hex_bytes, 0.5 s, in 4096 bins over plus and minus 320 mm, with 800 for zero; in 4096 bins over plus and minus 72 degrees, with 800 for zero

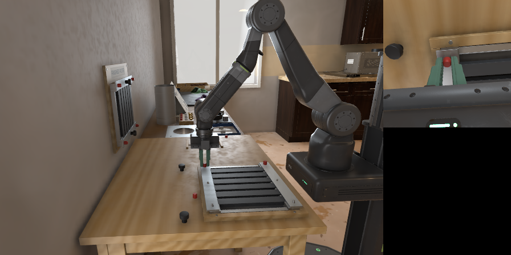R 42 422 897, 0 100 0, 100 0 3, 14. Base. Camera 464, -1 29 96, 100 3 0

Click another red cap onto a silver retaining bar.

80180380C800800800C37800800800
